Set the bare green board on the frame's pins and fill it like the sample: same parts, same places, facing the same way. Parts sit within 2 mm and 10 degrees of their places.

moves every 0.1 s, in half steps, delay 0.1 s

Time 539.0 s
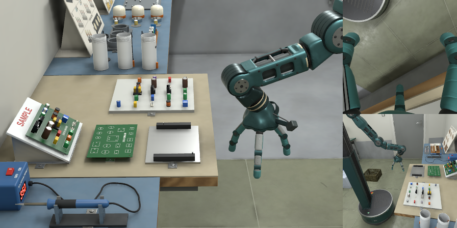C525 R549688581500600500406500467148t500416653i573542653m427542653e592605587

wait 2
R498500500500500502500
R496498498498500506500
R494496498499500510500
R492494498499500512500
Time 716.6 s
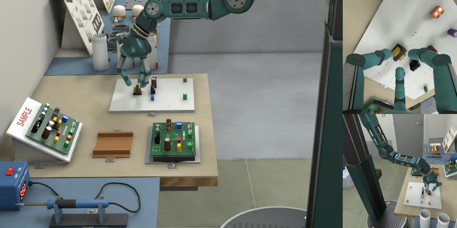C525 R464674683500600500599500515038t500472652i523513652m476514652e543601667

R500522500
R500520500
R500512500
hold
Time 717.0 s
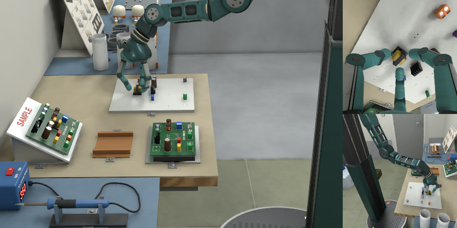C525 R464679683500600500599500515038t500472652i524514652m476514652e542601667

hold
Rt500503500i498499500m502499500
Rt500505500i496498500m504498500
Rt500505500
Rt500505500i496498500m504498500
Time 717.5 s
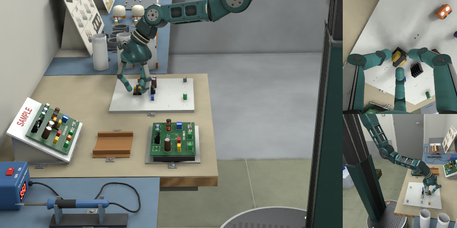C525 R464679683500600500599500515033t500476652i521512652m478513652e542601667

Rt500505500i496498500m504498500
Rt500505500i496498500m504498500
Rt500501500i501500500m504498500
Rt500503499i497498499m502499499
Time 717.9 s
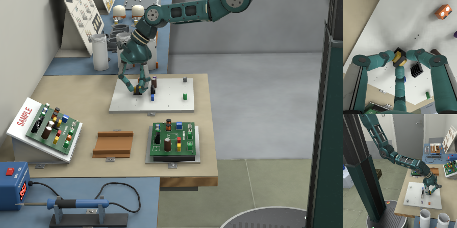C525 R464679683500600500599500515025t500480653i519511653m482511653e542601667

Rt500507497i492495496m507496496
Rt500509496i489493495m509495495
hold
R500502500
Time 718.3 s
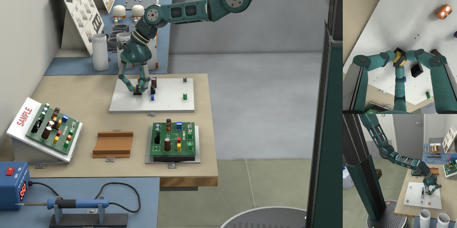C525 R464679683500600500599500515022t500481652i518510652m483510652e542601667

R500504500m507496497
hold
Rt500509496i490494495m508495496
Ri488493494m510494495
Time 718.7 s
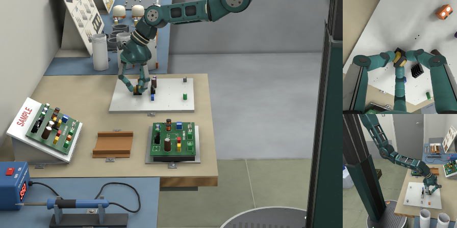C525 R464679683500600500599500515022t500481652i517510652m484509651e542601667

Rt500511495i487492493m511494494
R502500500m511494495
R502486500
R502468500500498500500
R500454500500496500500
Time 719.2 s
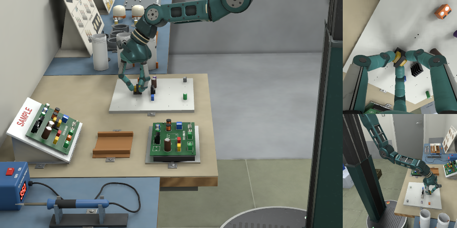C525 R464676683500600500599500515020t500481652i517510651m485509651e543601667

R502454496500490500500t500508497i492495497m505497498
R505464486500470500500i492494497
R509480476500448500500i492494497
R510492465500422498500i492494496
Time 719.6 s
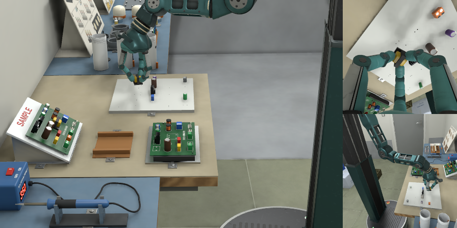C525 R466669680500600500593500536021t500481652i517510652m484509651e544602667

R514498455500404498500t500509496i492493495m506496497
R513498451498394500500t500510495i490493494m508495496
R515500451498392500500t500511495i489492494m509494495
R515500451498392500500i489491494
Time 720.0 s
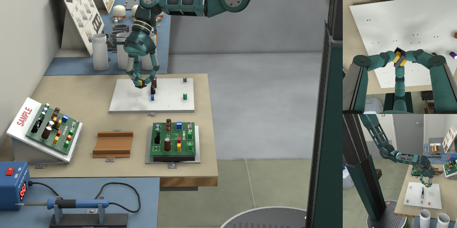C525 R469668670500600501544500590020t500481652i517510652m485509651e539600668

R517500451500392500500i489491494m509494495
R515498451500396504500i489491494
R516500453503400510500i489491494
R518500457507406524500i489491494
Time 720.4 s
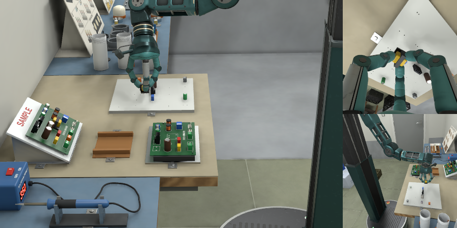C525 R472668660495600501468498595020t500481652i517510652m485509651e533597665

R518500459510410536500t500511495i489491494
R520500459512408537500i489491494
R520500455518406535500i489491494
R518500453523404527500i489491494
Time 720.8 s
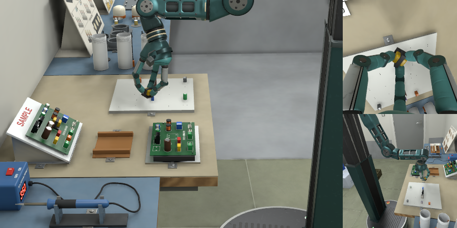C525 R475668651470595498419475553020t500481652i517510652m485509651e544602659

R515502451527400517500i489490494m508494496
R513500451531398510500i489490494m508494496
R517500451532400508500i489490494m508494496
R517500451532400504500i490490494m508494496
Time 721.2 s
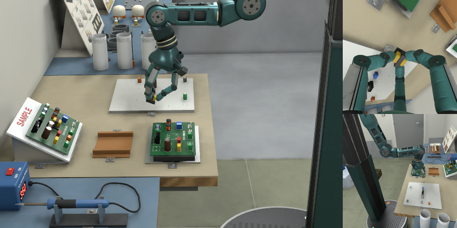C525 R479668640463593493410463478020t500481652i517510652m485509651e549603654

R515500451532400502500i490490494m508494496
R516498453532400496500i490490494m508494496
R516500453532402490500i490490494m508494496
R512500453531404480500i490490494m508494496
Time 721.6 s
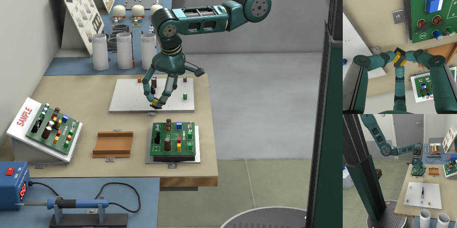C525 R482668630472596491451477416020t500481652i517510652m485509651e549603648

R510498455529406472500i490490494m508494496
R510498455524408471500t500512495i490490494m508494496
R512500455519408473500i490490494m508494496
R516500455513402483500i490489494m508494496
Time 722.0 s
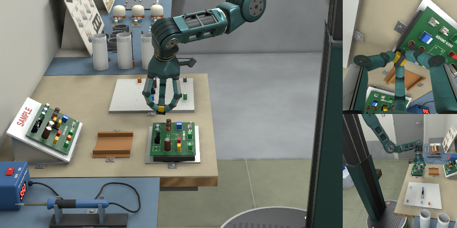C525 R485668620496600498515498401020t500481652i517510652m485509651e544600641

R518500453506396494500i490489494m508494496
R520500453502394498500i490489494m508494496
R520498453500394500500i490489494m508494496
R518500453498394500500i490489493m507494496
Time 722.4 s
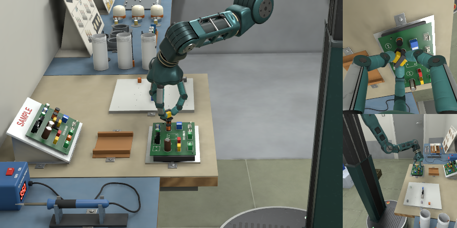C525 R489668610500600501580500440020t500481652i517510652m485509651e552603642

R516502453498398500500i490489493m507494496
R514506461498416500500i490489493m507494496
R510514471498436500500i490489494m507494496
R507522486498462500500i490489494m507494496
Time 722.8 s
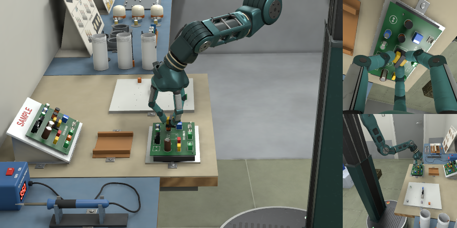C525 R492670602500600500600500500020t500481652i516510651m485509651e557604646

R502524494500484500500t500510495i492490495m505495497
R500516500500496500500t500508496i494492496m502497499
R500506500t500509496i494492496m502497499
Ri494492496m503497498
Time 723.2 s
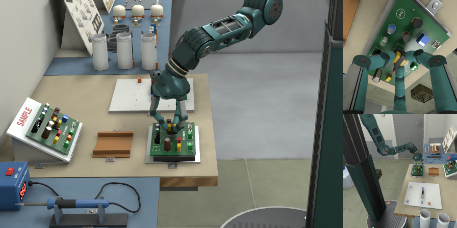C525 R492673601500600500600500507021t500481652i517510652m484509652e558605646

R500500500i494491496m503496498
Ri494491496m503496498
R500502498500506500500i494491496m503496498
R500506498500510498500i494491496m503496498
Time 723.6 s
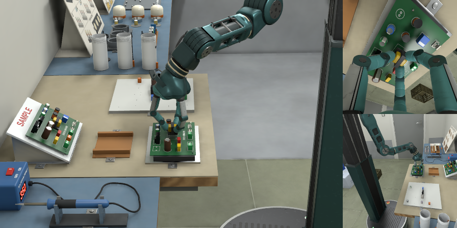C525 R492674601500600500600500506021t500481652i517510652m484509651e557604646

R500506498498508498500t500510495i494491496m503496498
R500506500i494491496m502496499
R500508502i494491496m502496499
R500506502i494491496m503496499
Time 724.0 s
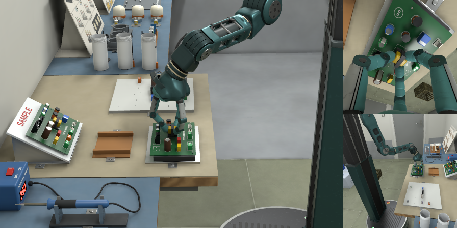C525 R492675601501600499600499502021t500482652i517510652m484509652e557604646

R500502500i494491496m503496499
Ri494492496m503496498
Ri494492496m503496498
Ri494491496m503496498
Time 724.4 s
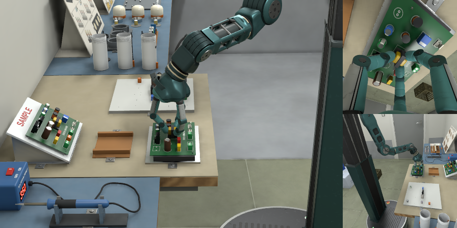C525 R492675601501600499600499502021t500482652i517510652m484509652e557604645

Rt500507497i495494497m502497499
R500502500t500502499i498498499m501499500
R500504500t500499500i501500500m499500500
Rt500499500i501501500m499501500
Rt500499500i502501500m498501500
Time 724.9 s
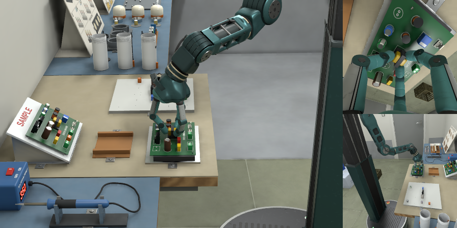C525 R492676601501600499600499502024t500479652i518511652m483510652e557604645

Rt500498500i502501500m497501500
Rt500497500i503502500m497502500
Rt500497500i502501500
R500498500m498501500
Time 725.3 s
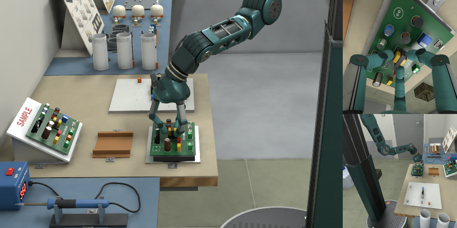C525 R492676601501600499600499502030t500477652i521512652m480511652e557604645

R500486502t500498500m498501500
R500472504502502502500i501501500
R497470518502506502500
R490474537500510500500
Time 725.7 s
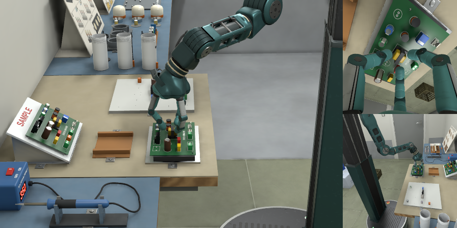C525 R492671602500600500600500500033t500475652i522513652m479512652e558605647

R481484565500518500500
R477494587500526500500
R473500604500530500500
R472502610500532500500
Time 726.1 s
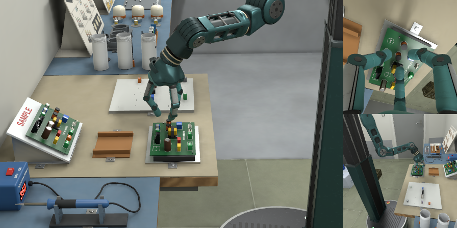C525 R487669620500600499599500483034t500475652i522513652m478512652e560606652

R470502612502532500500
R470500614502534500500
R470500614502534502500
R470502614502532502500
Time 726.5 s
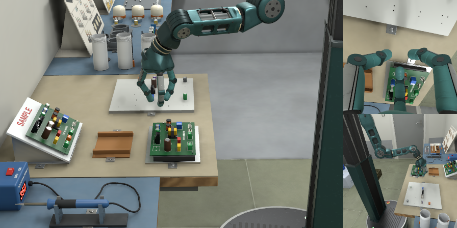C525 R481670644500600499591500459034t500475652i522513652m478512652e560606655

R470502614502532500500
R470500614502534500500
R468500612502534500500
R468500612502532500500
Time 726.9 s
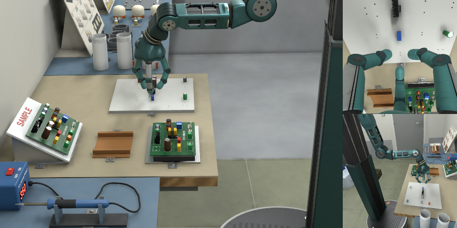C525 R475670668500600499578499438034t500475652i522513652m478512652e554605658

R468500612502532500500
R470500614502534500500
R470500612502532502500
R472502606502530502500
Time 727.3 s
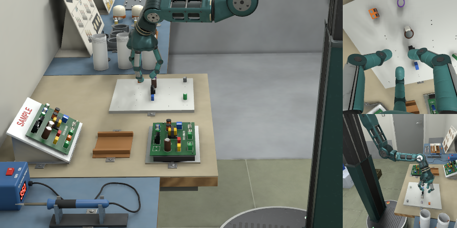C525 R468670693500600499561499421034t500475652i522513652m478512652e542601665

R477506589502526500500
R482512567502520500500
R490520539502512500500
R497522516
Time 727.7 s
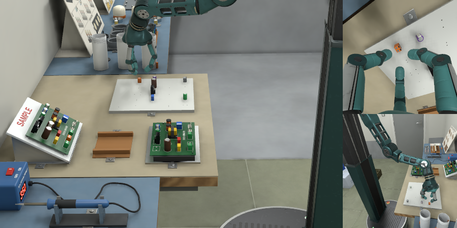C525 R464673708500600500548500412034t500475652i522513652m478512652e532596672

R500514502
R500504500
hold
hold
R500512500t500503500i499499500m501499500
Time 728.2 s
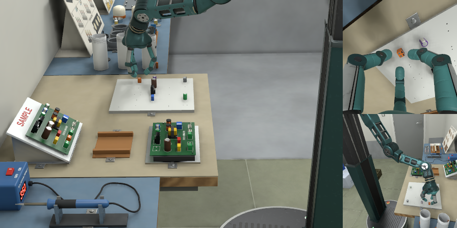C525 R464675708500600500548500412034t500475652i522513652m478512652e531596672

R500524500500502500500t500504500i497498500m503498500
R500526500
R498522500t500502499
R500514498t500506498i493496498m506496498
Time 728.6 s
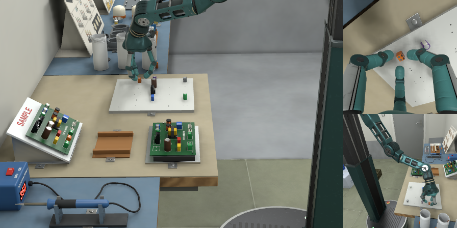C525 R464679708500600500548500412027t500478652i520511652m481511652e529594673

Rt500501500i499500500m501500500
R500500500t500503499i496497498m505497498
Rt500497501i502501501m498501501
hold
Rt500500502i501500502m499501502
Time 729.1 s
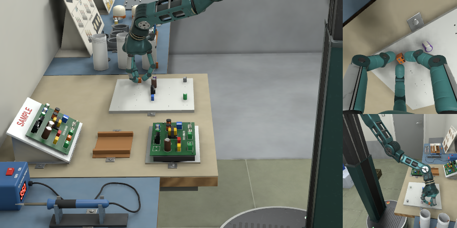C525 R464680708500600500548500412021t500480652i517510651m484509651e528594673

R500500500t500503501i497499501m502499501
Rt500505500m504498500
Rt500506500i495497500m505497500
Rt500506500i495497500m504497500
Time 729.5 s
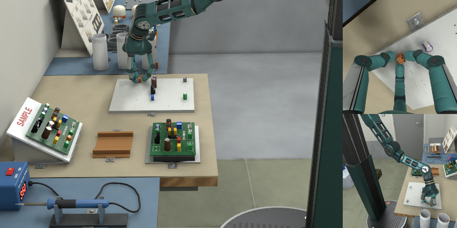C525 R464680708500600500547500412017t500483653i515509653m485508652e528594673

Rt500505500i495497500m504498500
Rt500503498i496497498m504498498
Rt500507496i491495494m509495494
Rt500511493i486492490m514492491
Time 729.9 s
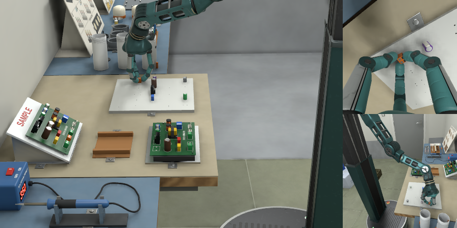C525 R464680708500600500547500412013t500486653i513508653m487507653e528594673

Ri486492491
R500500500t500510495
R500502500
R500504500
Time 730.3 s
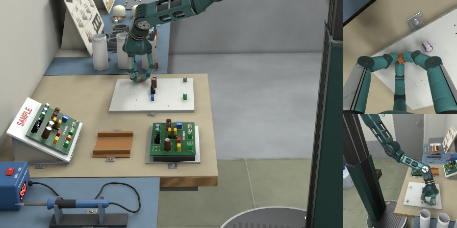C525 R464681708500600500547500412011t500487652i513507652m488507652e528594673

hold
hold
R500484500
R500466500
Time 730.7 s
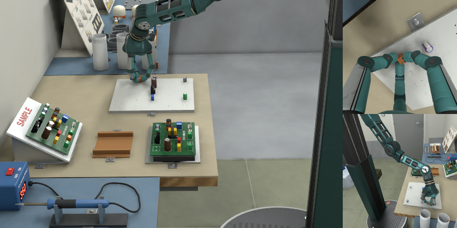C525 R464681708500600500547500412011t500487652i513507652m488507652e529594673

R500452498
R504450492
R510460471
R519476445
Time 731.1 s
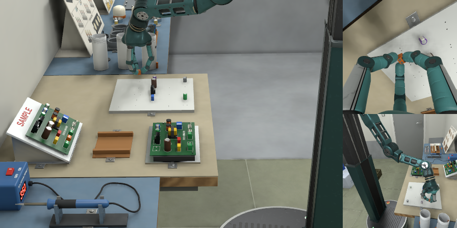C525 R464671707500600500547500412011t500487652i513507652m488507652e534597670

R529490414
R534496392
R540500380
R542500378
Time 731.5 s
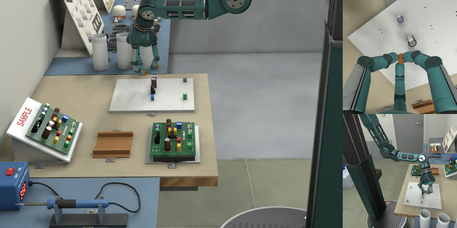C525 R471668687500600501547501412011t500487652i513507652m488507652e546603661

R542502378498502500500
R542502378
R540502378
R539500376
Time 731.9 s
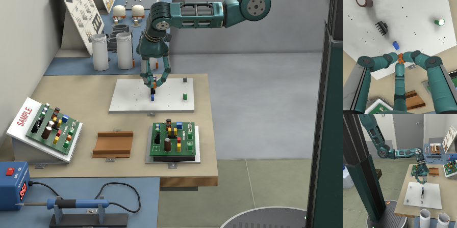C525 R480668661499600501547501412011t500487652i513507652m488507652e554605655

R539500374
R541502374
R541502374
R539500376498502498500
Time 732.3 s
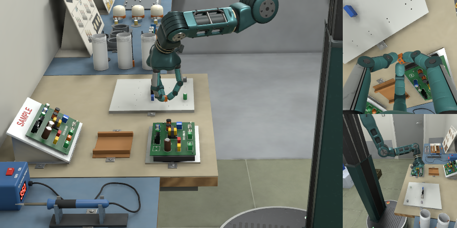C525 R489669634499600501547501412011t500487652i513507652m488507652e555604649

R539500374
R539500374
R540502378
R536504388
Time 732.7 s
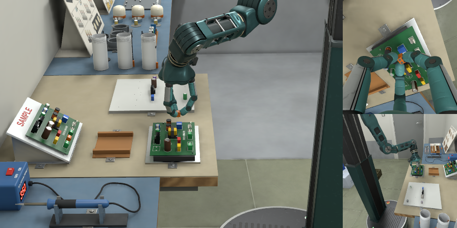C525 R498669608499600501546501411011t500487652i513507652m488507652e551601637

R527510414
R519518443
R508526472
R501530490
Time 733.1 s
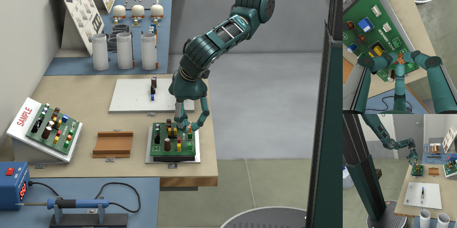C525 R503672591500600500546501411011t500487652i513507652m488507652e548597627

R500520498
hold
hold
hold
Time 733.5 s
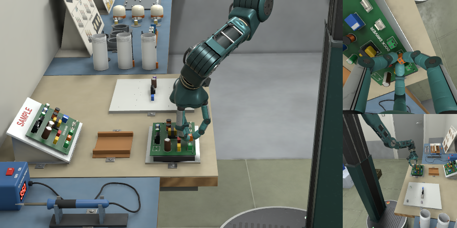C525 R503675591500600500546500411011t500487652i513507652m488507652e548597626

R498504502500502498500
R498508502502502496500
R498508500
R498506500
R500506500
